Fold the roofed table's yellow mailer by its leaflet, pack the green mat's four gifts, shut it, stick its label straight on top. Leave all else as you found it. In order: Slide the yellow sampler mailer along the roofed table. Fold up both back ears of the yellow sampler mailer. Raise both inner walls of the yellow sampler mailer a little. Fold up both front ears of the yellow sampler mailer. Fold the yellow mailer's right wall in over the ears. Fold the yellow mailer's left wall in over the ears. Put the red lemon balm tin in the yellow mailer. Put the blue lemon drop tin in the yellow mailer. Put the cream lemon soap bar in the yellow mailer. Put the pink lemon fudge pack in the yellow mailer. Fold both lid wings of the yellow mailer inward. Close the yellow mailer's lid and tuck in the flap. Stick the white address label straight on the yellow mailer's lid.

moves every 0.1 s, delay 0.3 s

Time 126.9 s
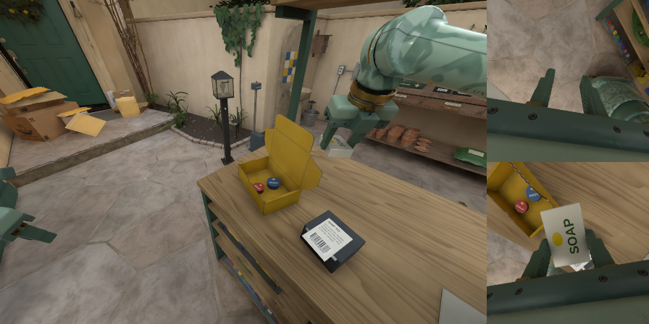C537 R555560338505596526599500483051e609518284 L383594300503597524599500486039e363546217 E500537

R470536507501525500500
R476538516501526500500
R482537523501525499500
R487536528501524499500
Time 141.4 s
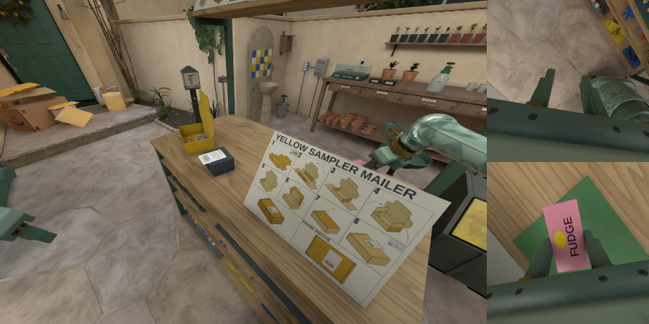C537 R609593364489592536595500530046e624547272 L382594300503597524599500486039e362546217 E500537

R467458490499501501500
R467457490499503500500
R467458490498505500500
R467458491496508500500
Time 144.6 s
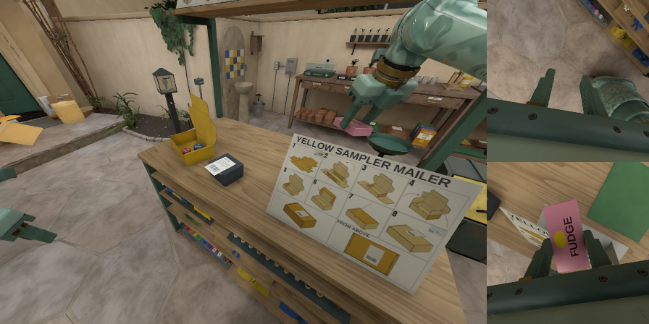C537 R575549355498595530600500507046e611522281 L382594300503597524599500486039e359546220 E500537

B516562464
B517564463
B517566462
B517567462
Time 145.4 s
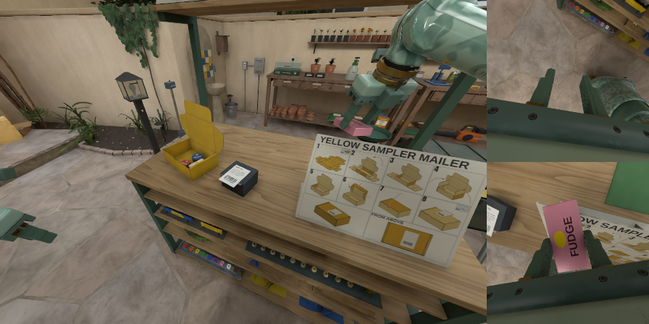C537 R575549355498595530600500507046e611522281 L382594300503597524599500486039e359546221 E500537

B519571460
B519570460
B519570459
B518570459
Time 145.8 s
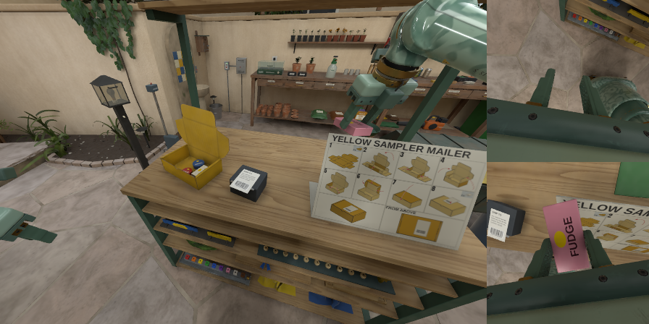C537 R575549355498595530600500507046e611522281 L383594300503597524599500486039e359546220 E500537

B518570460
B518569460
B518567461
B517566462
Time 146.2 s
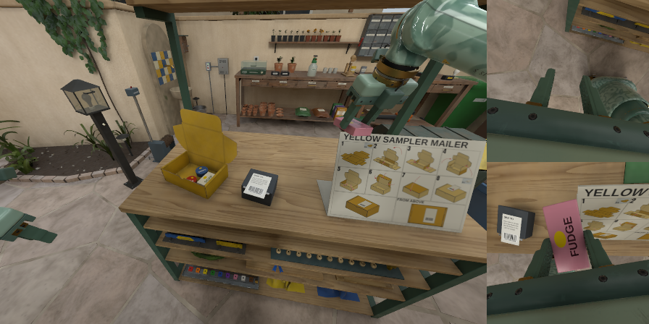C537 R575549355498596530600500507046e613522281 L382594300503597524599500486039e362546217 E500537

B517565463
B517563464
B516561465
B515560465
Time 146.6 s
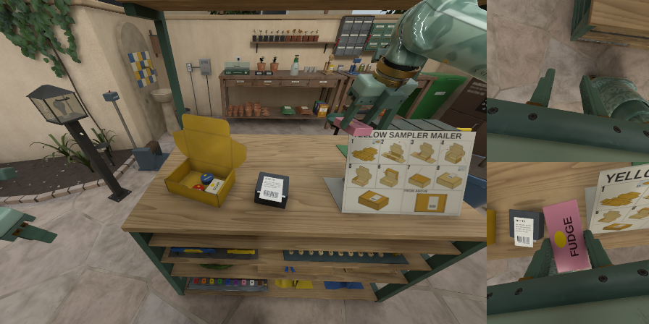C537 R575549355498596530600500507046e610522281 L382594300503597524599500486039e359546220 E500537

B515557467
B514555468
B513553469
B513550471
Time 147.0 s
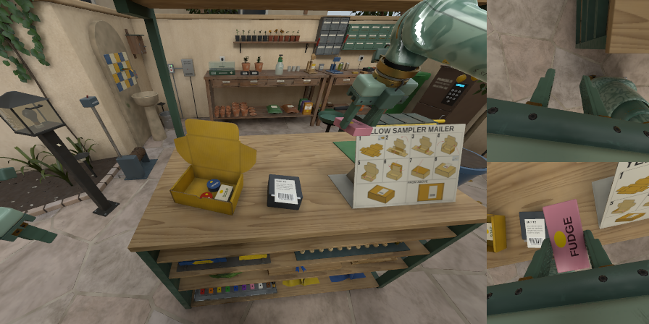C537 R575549355498596530600500507046e611522281 L382594300503597524599500486039e359546220 E500537

B512547473
B511544475
B510541476
B510538478
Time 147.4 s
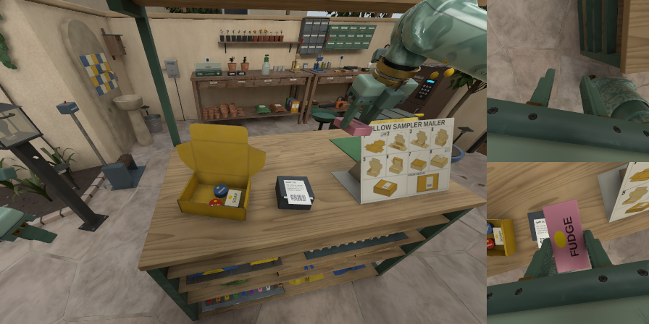C537 R575549355498595530600500507046e613522282 L382594300503597524599500486039e362546217 E500537

B509535480
B507532482
B506528484
B506524486
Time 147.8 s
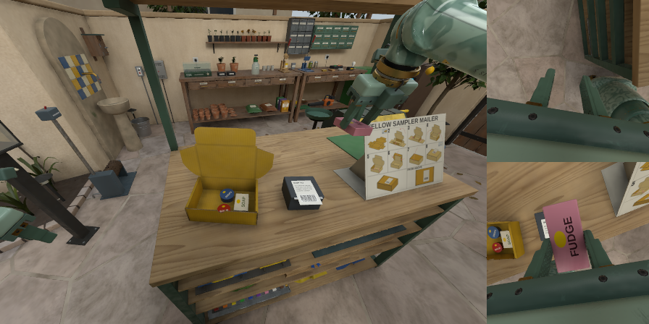C537 R575549355498595530600500507046e612522281 L382594300503597524599500486039e361546219 E500537

B505520488
B504517490
B503513493
B502509495
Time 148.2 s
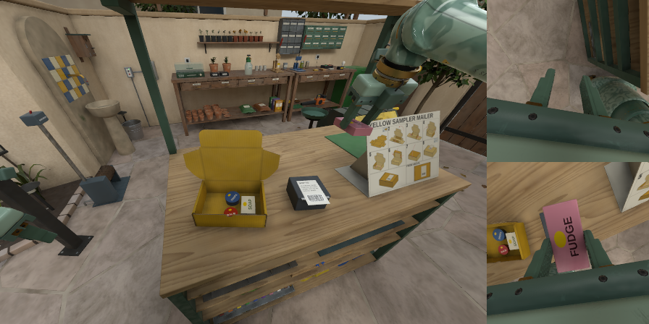C537 R575549355498595530600500507046e613522281 L383594300503597524599500486039e362546218 E500537

B501506497
hold
hold
hold
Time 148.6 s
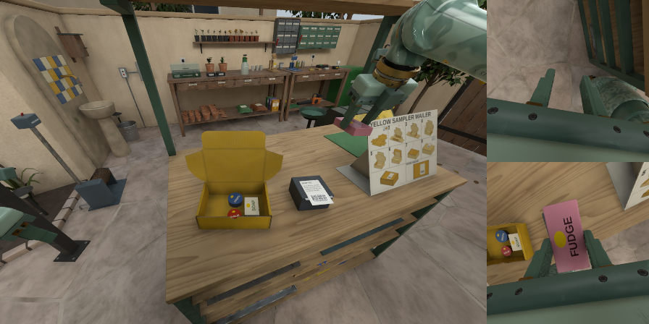C537 R575549355498596530600500507046e613522282 L383594300503597524599500486039e362546217 E500537

hold
hold
R480511494 L515497514498507501500
R459523489499500500500 L531495528497515502500
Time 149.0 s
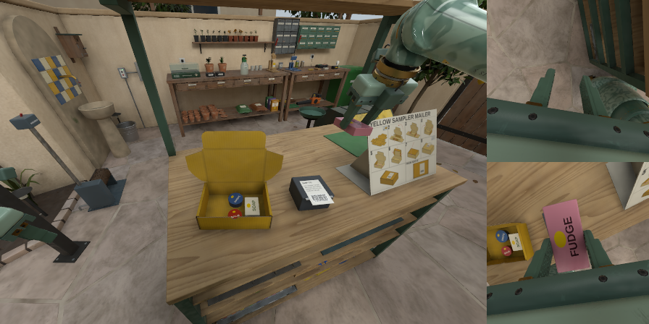C537 R575549355498596530600500507046e613522282 L382594300503597524599500486039e362546217 E500537

R452529489 L536495534496517503500
R452528488498501500500 L536495534496517503500
R452527486 L537494533496518503500
R452527487499500501500 L536493533496518503500
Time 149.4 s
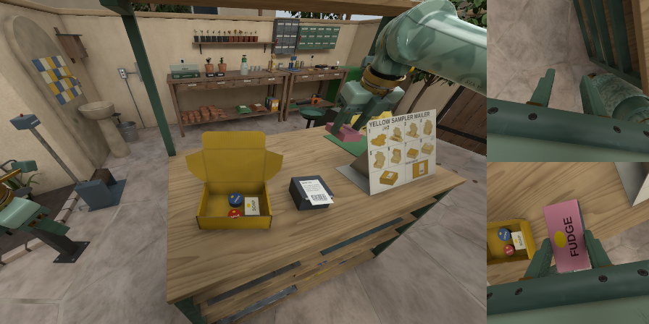C537 R564556352499596529600499507046e610523285 L391593308504598520596501472039e362542233 E500537

R453527488499500501500 L536494533496517502500
R452527489 L536495533496517502500e523487550
R452527491500501500500 L536494533497517503500
R452526493501501500500 L536493533497517503500
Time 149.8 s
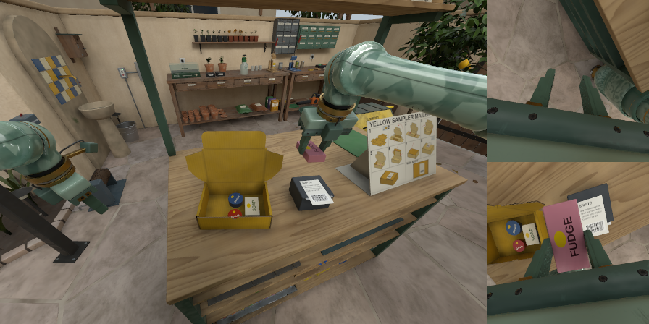C537 R543568346499596527600500506046e601525292 L407590323504599512585503447039e368538258 E500537

R451526495502501501500 L536494533497517502500
R451525497502501501500 L535494533497518502500
R450525499503501500500 L532494533498522500500
R450525500504501500500 L528494533500525497500
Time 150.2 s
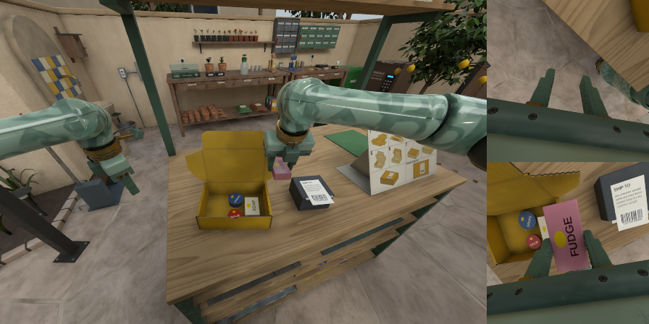C537 R524579343500596527600499504046e590527298 L421588336503600505571502429039e378534274 E500537

R450525500504501501500 L521495530502526493500
R450525500504500501500 L514495527503526491500
R450524500504500501500 L510495525503526490500
R454522501503501500500 L508496523503525490500
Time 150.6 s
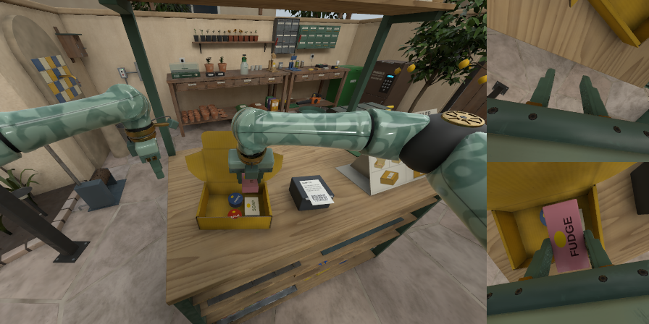C537 R502590342500595531600499503046e571532304 L436586351504600501544499410039e394533289 E500537

R472514500502501500500 L504498514503515494500
R491504500 L501499504502505498500
hold
hold
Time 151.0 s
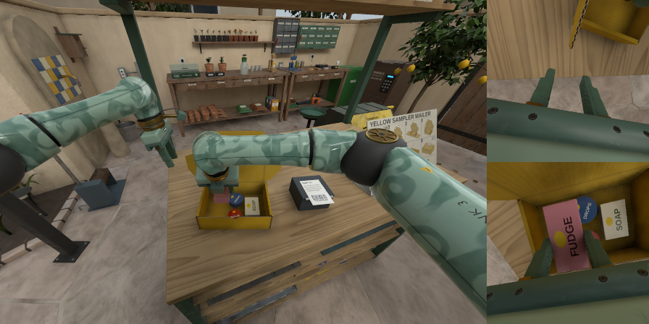C537 R479602342500594535600499501046e548541304 L442584363520598499503499400039e405538296 E500537

hold
R500499500
L499499499
R501498500 L498499499
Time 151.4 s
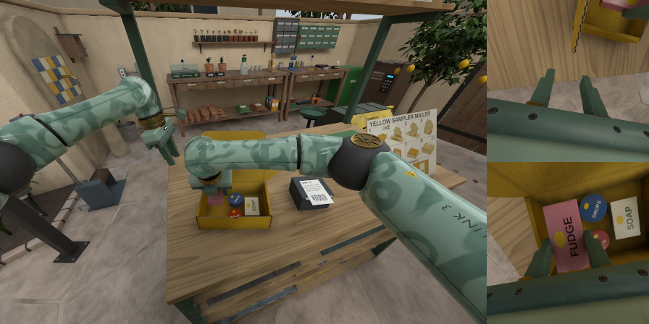C537 R478603342500593536600500501046e548541304 L442584363521598500501500400039e404539296 E500537

hold
hold
hold
R499519499
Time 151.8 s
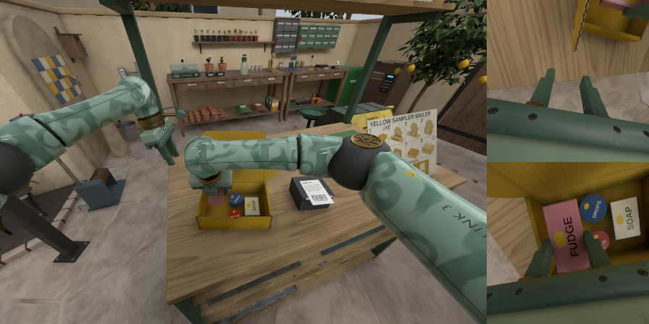C537 R478603342500593536600500501046e548541304 L441584363521598500501500400039e404539296 E500537

R498538498
R498545498
R499543499
R500533499
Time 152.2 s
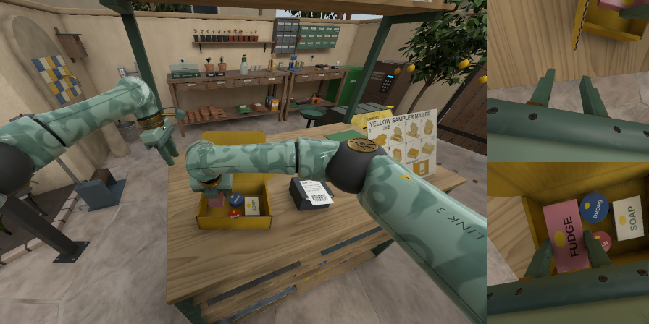C537 R478608342500593536600500501046e547543304 L441584363521598501501500400039e404539296 E500537

R501521499501500500510
R501509500500500500509
hold
hold
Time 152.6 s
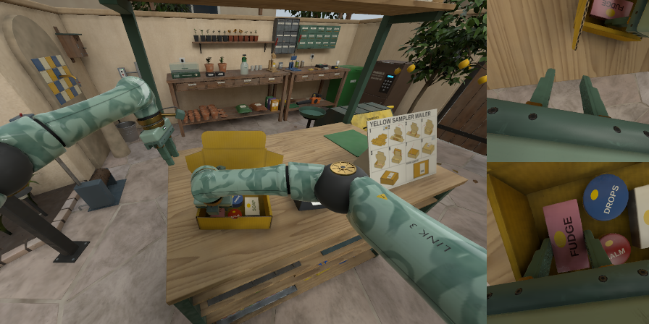C537 R477625342500593536600500501046e545554303 L441584363521598500501500400039e404539296 E500537

R500496499
R500477499
R501456499
R507448499
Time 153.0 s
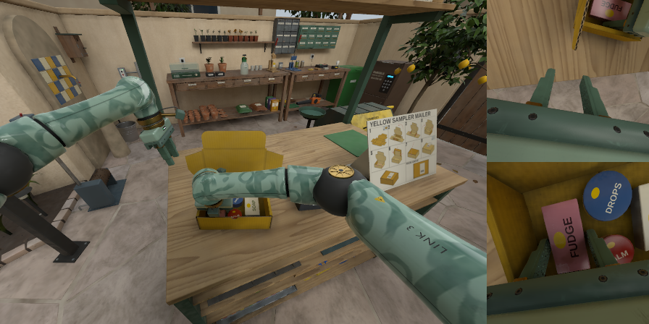C537 R478626342500593536600500501055e545555302 L441584363521598500501500400039e404539296 E500537

R515451499500500500500
R530463500
R544477500500500500496
R552486500
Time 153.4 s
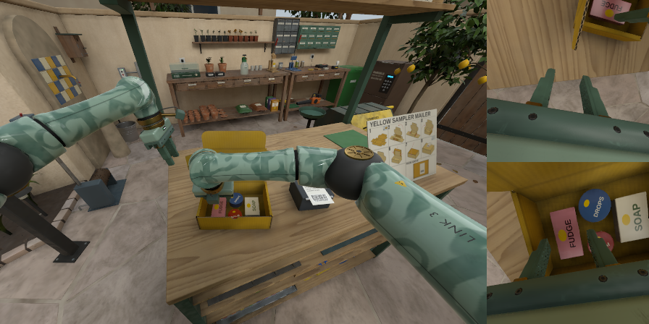C537 R480608342500593536600500501055e548547304 L441584363521598500501500400039e404539296 E500537

R554489499
R554491499499500500496
R555491500
R555491500499500499496
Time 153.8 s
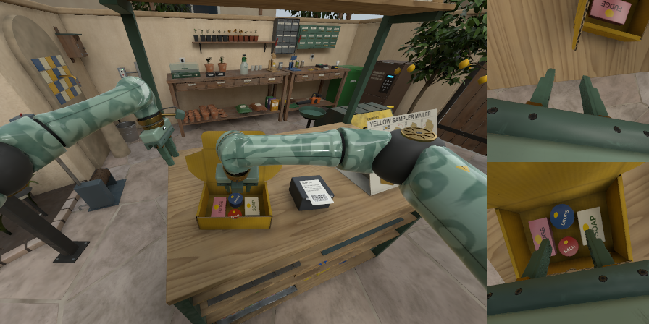C537 R501598342499593537600500502051e572538304 L441584363521598500501500400039e404539296 E500537

R553491500499498499500
R548491503497489497496
R542490507494479495500
R531492509492473494500
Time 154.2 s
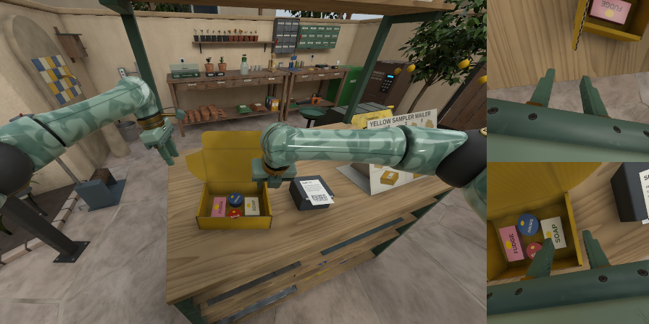C537 R525594343499593536600500503043e593536298 L441584363521598500501500400039e404539296 E500537

R522493509492471494500
R516494509493471494500
R513494509493471494500
R512494509493470495500
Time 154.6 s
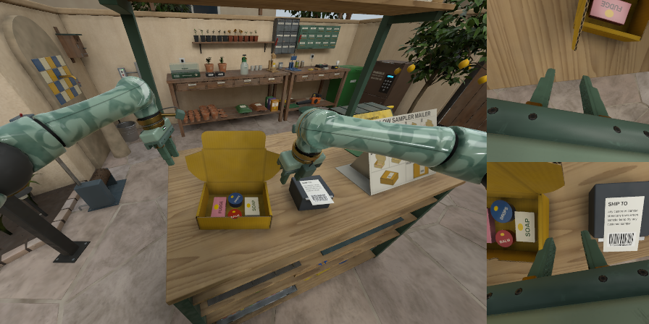C537 R538591346495596526594495535039e602537293 L441584363521598501501500400039e404539296 E500537

R511494510493470495500
R509494511494470496500
R507494512495469497500
R505494514497469500500
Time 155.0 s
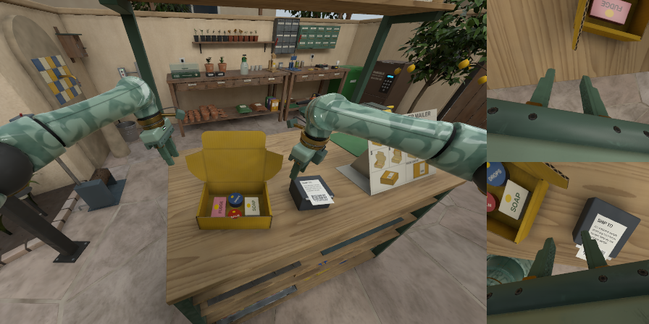C537 R545588351494599511564496576039e600538295 L441584363521598501501500400039e404539296 E500537

R501493516499470503500
R496493519501471508500
R491494520502474512500
R494497513502485508500
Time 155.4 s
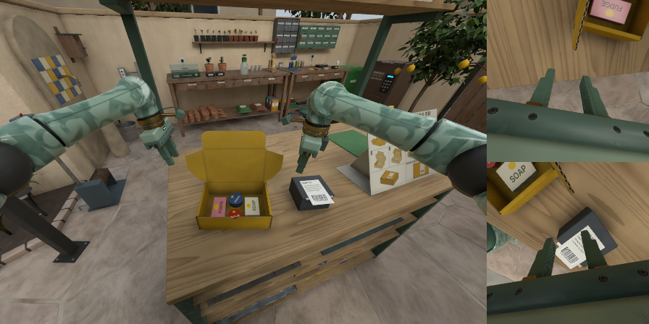C537 R547586357491600502523501597039e594540298 L441584363521598501501500400039e404539296 E500537

R498499504
hold
R500499499501500500500
hold
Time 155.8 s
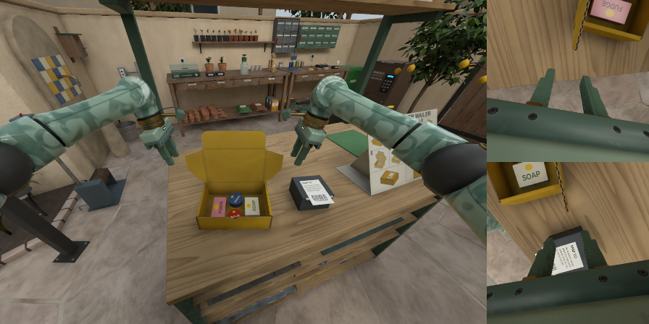C537 R544584363479598499499501600039e589543300 L441584363521598500501500400039e404539296 E500537

R498499500 L503499500
R487499500 L515499499
R476499499 L529499499
R471499499 L535499500
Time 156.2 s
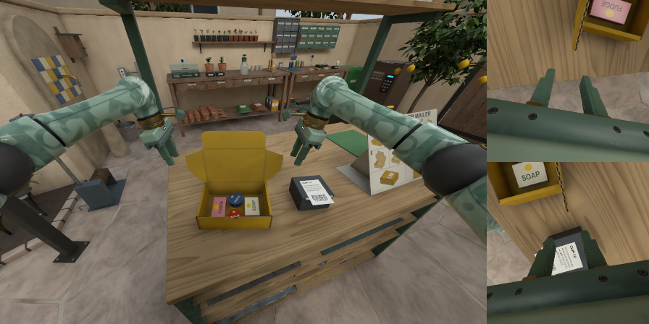C537 R544584363479598500498500600039e589543300 L441584363521598500501500400039e404539296 E500537

R472499499500500500460 L533499500500500500461
R483500499 L520499500
hold
R499499499
